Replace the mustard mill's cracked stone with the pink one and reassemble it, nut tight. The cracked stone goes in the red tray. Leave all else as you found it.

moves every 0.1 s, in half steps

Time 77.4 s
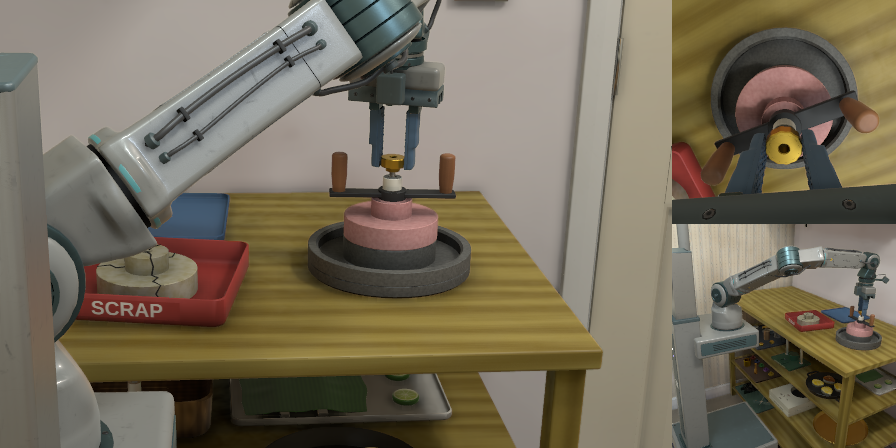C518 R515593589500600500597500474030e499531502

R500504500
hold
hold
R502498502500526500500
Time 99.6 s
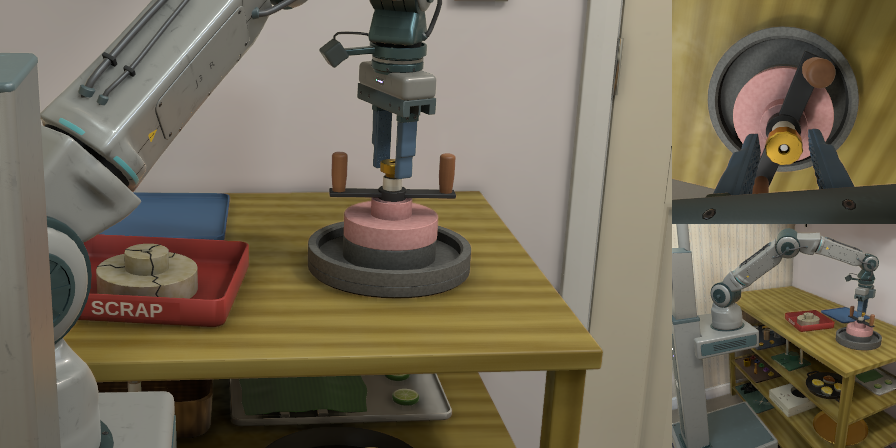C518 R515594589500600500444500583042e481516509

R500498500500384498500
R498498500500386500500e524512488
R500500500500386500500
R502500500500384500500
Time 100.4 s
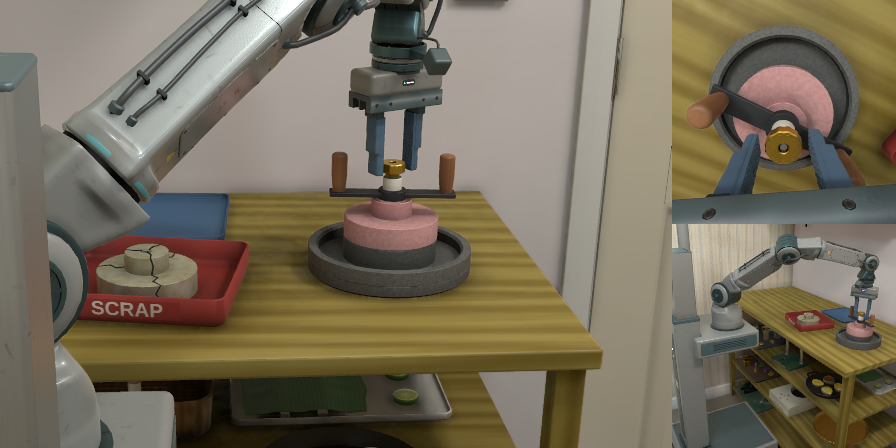C518 R515594589500600500423500436042e490521505

R500500502500384500500
R498500500500384500500
R500500500500386500500e522520491
R500500500500384498500
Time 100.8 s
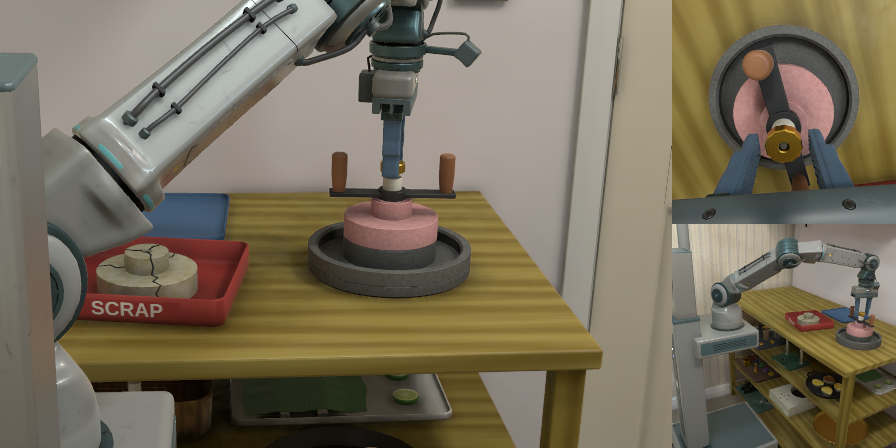C518 R515594589500600500496500400042e494525504

R500500500502384498500
R500498500500384500500
R500500500500386500500e519522495
R500500502500384500500
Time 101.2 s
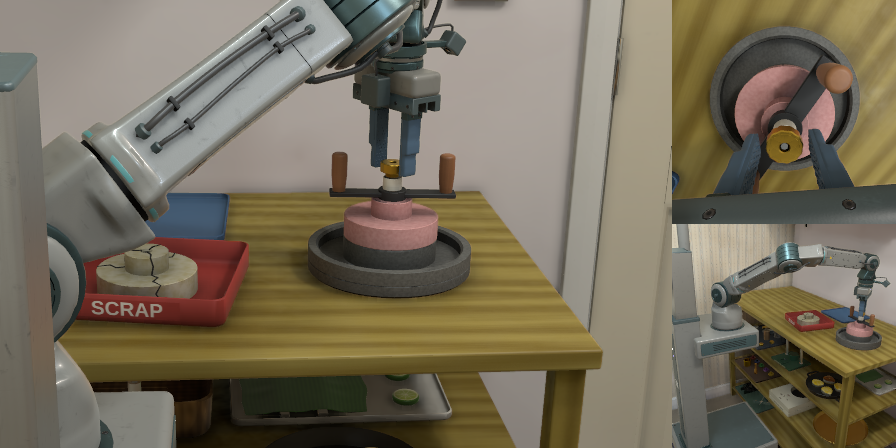C518 R515594589500600500571500429042e497529503

R500500500500392500500
R500498500500408498500e517522497
R500500500500436500500e519526495
R502500498500470500500
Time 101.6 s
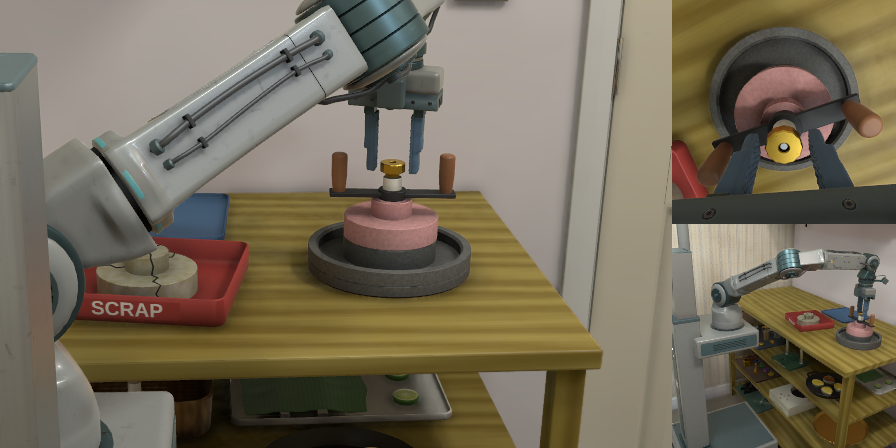C518 R515594589500600500598500480042e501533502

R500500500
hold
hold
R500500500500500500460
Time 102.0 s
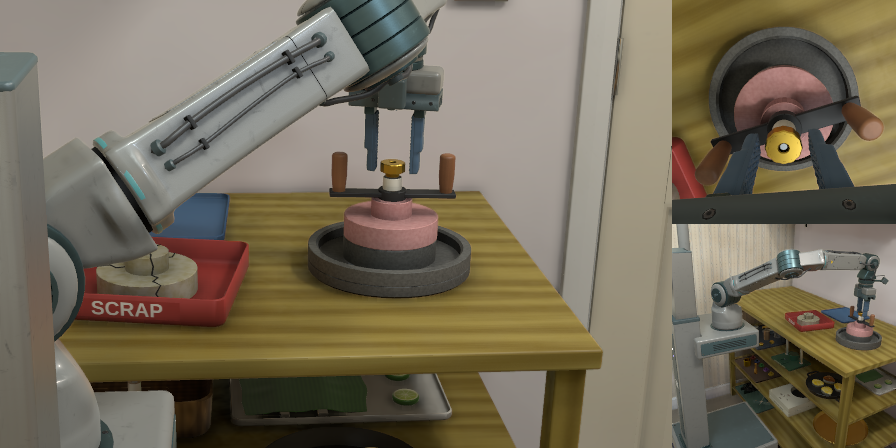C518 R515594589500600500598500480042e501534502

R500500500500500500460
R500500500500500500469
hold
R500500500500512500500
R500500500500534500500
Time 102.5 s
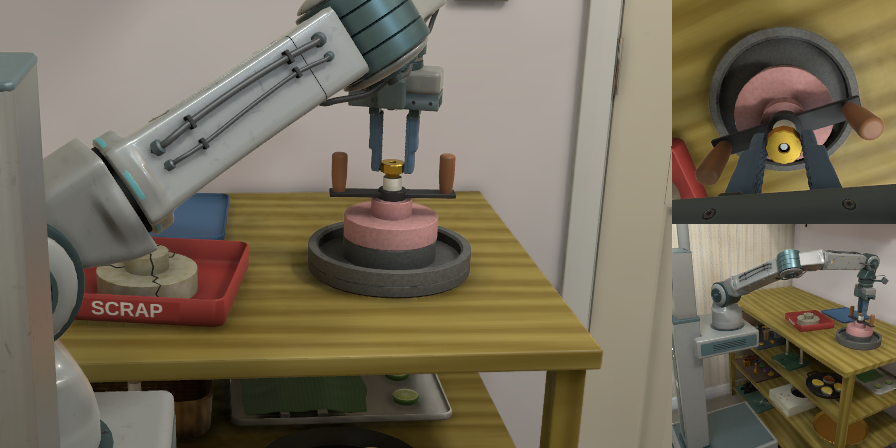C518 R515594589500600500598500478030e501533502

R500498500500564500500e494492499
R500498500500590500500
R500498500500606500500
R498498500500614500500
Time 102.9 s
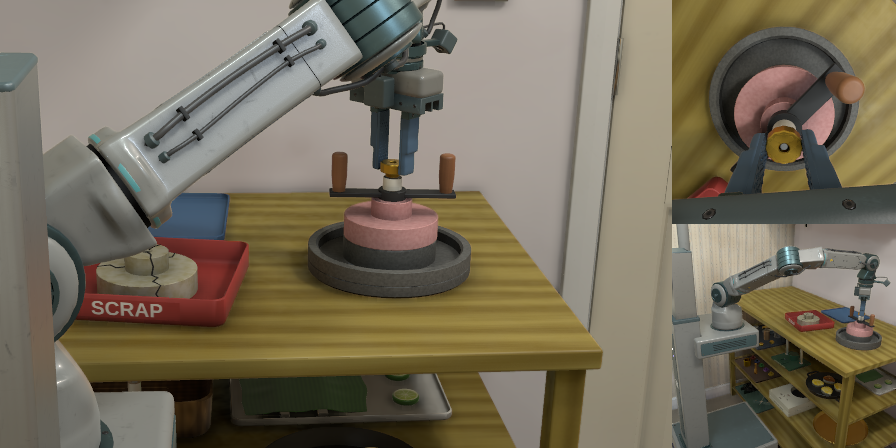C518 R515594589500600500569500427030e499531502

R498498500500614502500e488484502
R498498500500614502500
R498498500502614502500
R498498500502614502500
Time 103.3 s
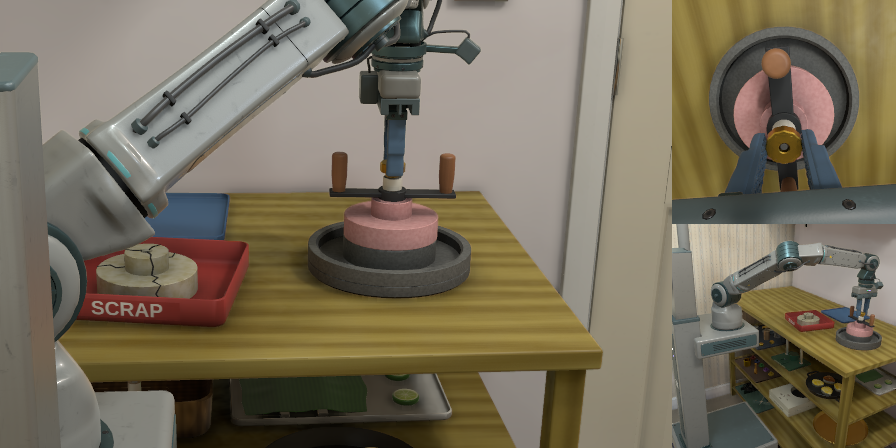C518 R515594589500600500504500400030e496527503

R498500500502614502500e485486504
R498500500502614502500
R498500500502614502500
R498500500502614500500e483482505
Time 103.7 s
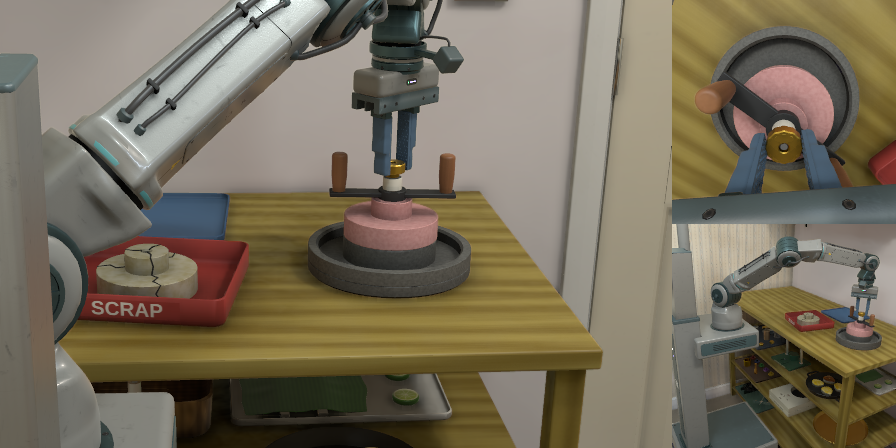C518 R515594589500600500422500437030e491523504

R498500500500614500500
R498500500500616502500
R498500500502616502500
R498500500502614502500e485488506
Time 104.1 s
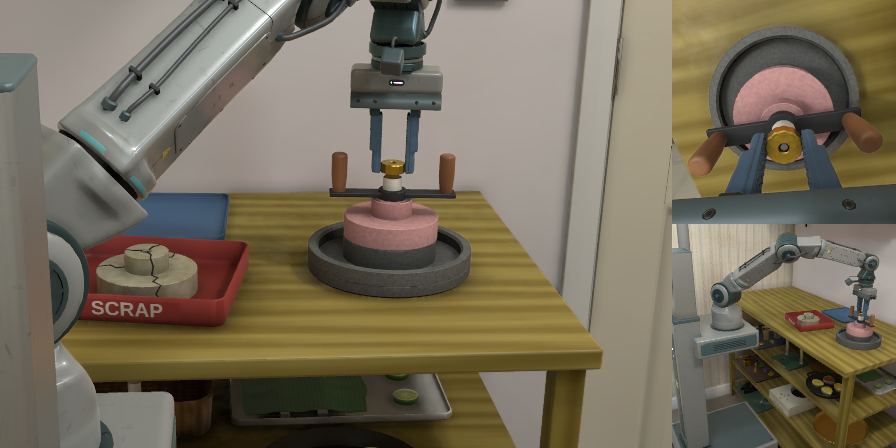C518 R515594589501600500401501515030e487520506

R498500500502612502500
R498500500502614502500
R498500500502614502500
R498502500502614502500e485492508
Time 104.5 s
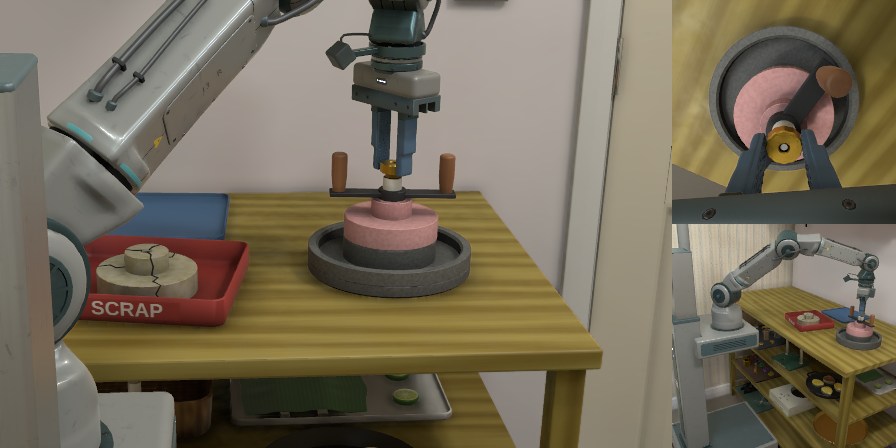C518 R515594589501600500443501582030e482517508

R498502500502614502500
R498502500502614502500
R498502500502614502500
R498502500502614502500
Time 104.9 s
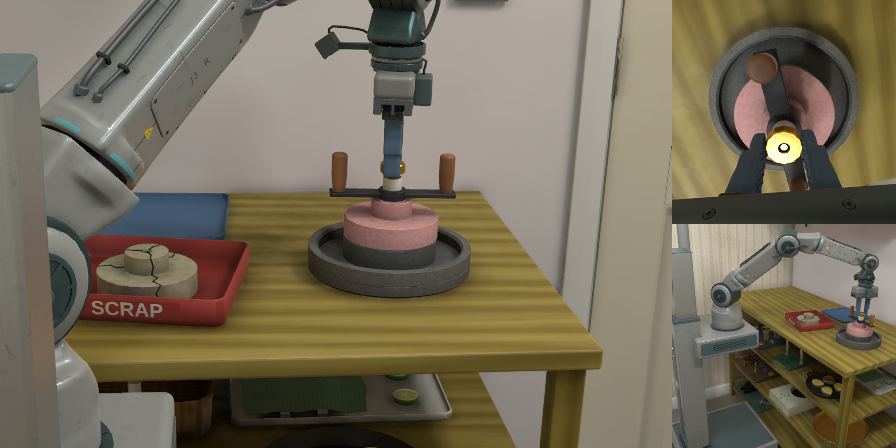C518 R515594589501600499511501599030e478516511

R498502498502614502500e485492506
R498502498502614502500
R498502498502614502500
R498502498500614502500
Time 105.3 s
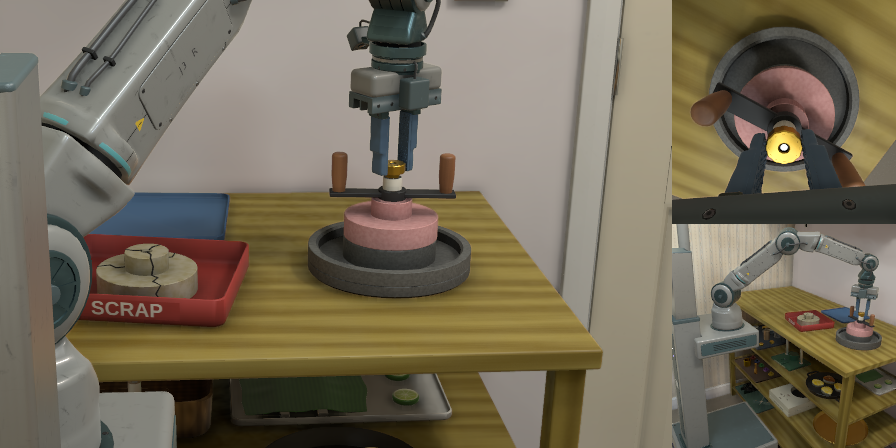C518 R515594589500600500586500551030e474515513

R498504498500614502500e482496509
R498504498500614502500
R498506498500602502500
R496506497500582502500e477502516
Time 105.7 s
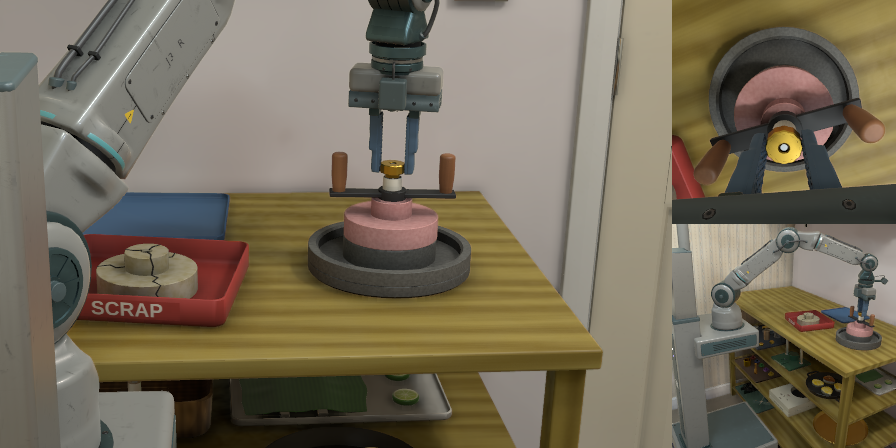C518 R515594589501600500597499475030e470514516

R496506497500554502500e473502518
hold
hold
hold
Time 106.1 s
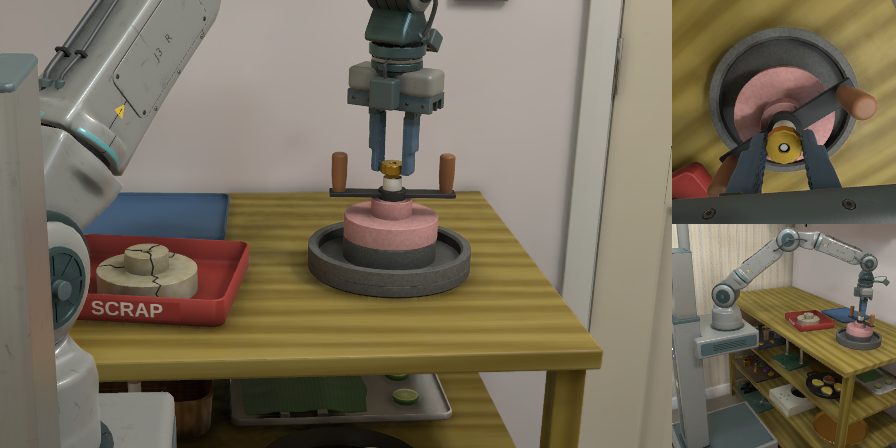C518 R515594589501600500589499454030e466514518

R498506498500504502530
hold
hold
hold
R498496500
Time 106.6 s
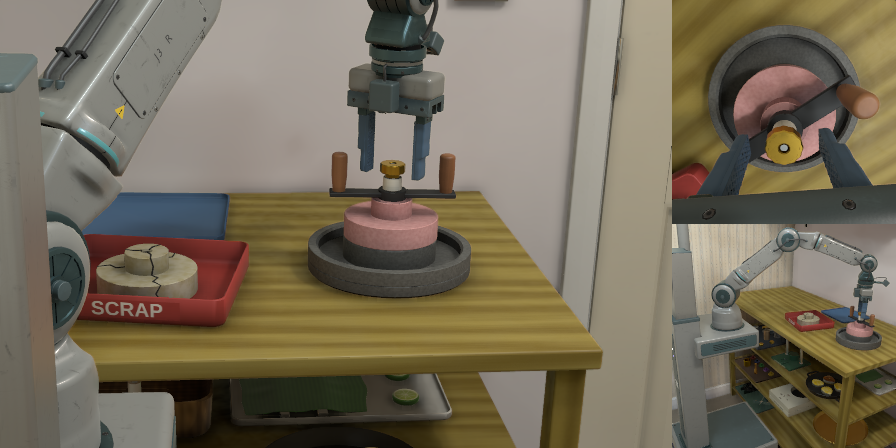C518 R515594589501600500588499453060e466514518

R498488500
R500470500
R500450498
R495430493500494500500
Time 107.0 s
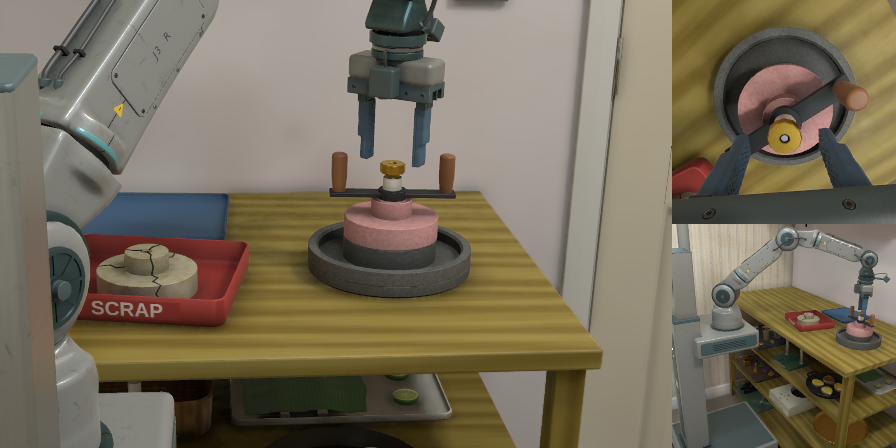C518 R515590589501600500588500453060e466513517

R489412482500480500500
R476410462500470500500
R461428439500468500500
R458452436500472500500
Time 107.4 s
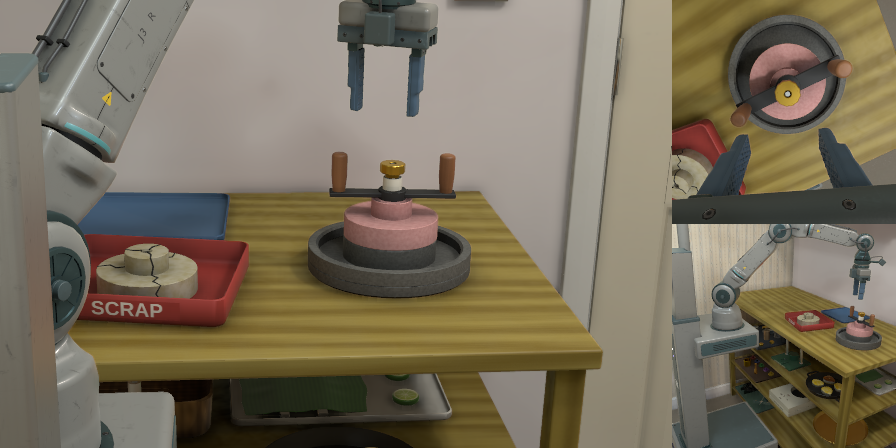C518 R511572582500600500595500469060e461503508

R466472448500480500500
R481488468498488502500
R492498487
hold
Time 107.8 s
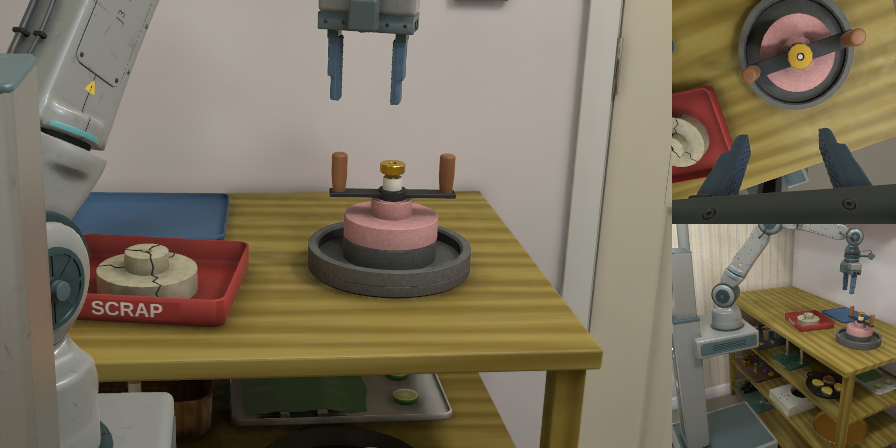C518 R506568574500600500598500479060e457497501

R500502500500500500500
hold
hold
hold
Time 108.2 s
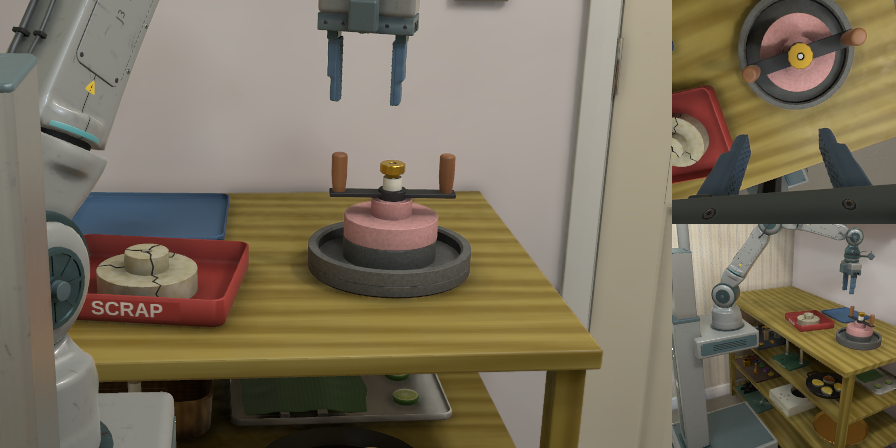C518 R506568574500600500598500479060e457497501

hold
hold
hold
hold
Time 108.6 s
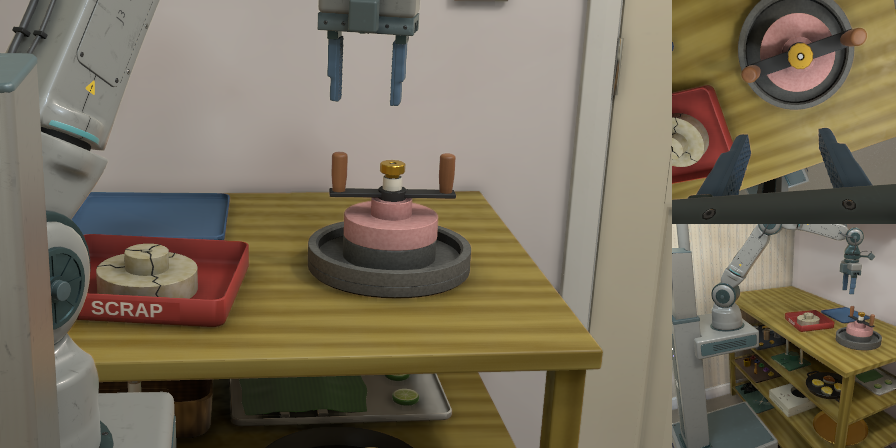C518 R506568574500600500598500479060e457497501

hold
hold
hold
hold
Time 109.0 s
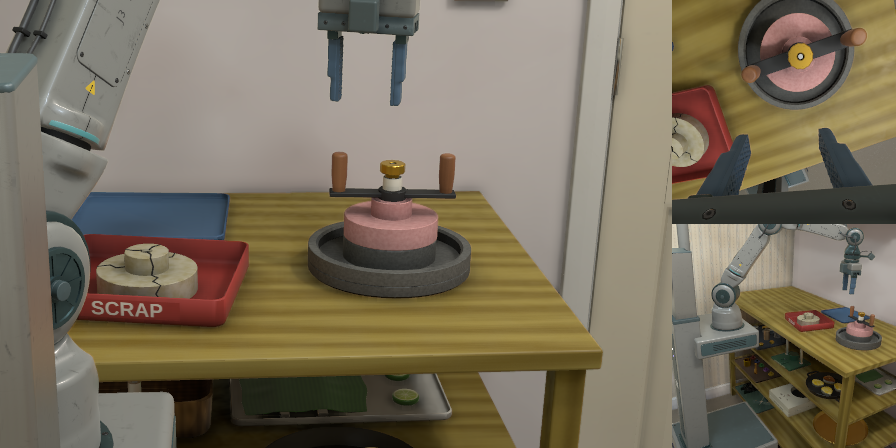C518 R506568574500600500598500479060e457497501

done
